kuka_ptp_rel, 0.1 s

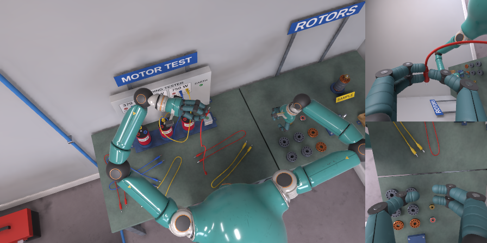R joints 100 117 -67 120 118 -79 27, 398 -377 193, 10 20 -98, 100 0 10, 22, tips 0 -20 129, 12 19 130, -12 19 131. L joints 137 67 -63 79 8 77 127, 350 28 631, -56 -82 -9, 5 8 -100, 4, tips 0 12 130, 12 -9 130, -12 -10 132. Torso joints 393. Base. Camera -72 202 1548, 42 -8 -90, -30 -95 -5

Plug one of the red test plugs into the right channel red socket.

R: PTP_REL {A1 -0.08, A2 -0.02, A3 -0.10, A4 0.01, A5 -0.04, A6 0.11, A7 -0.03}
L: PTP_REL {A1 0.26, A2 -0.38, A3 0.03, A4 -0.85, A5 -0.10, A6 0.39, A7 0.32}
L: GRIP(0.0)
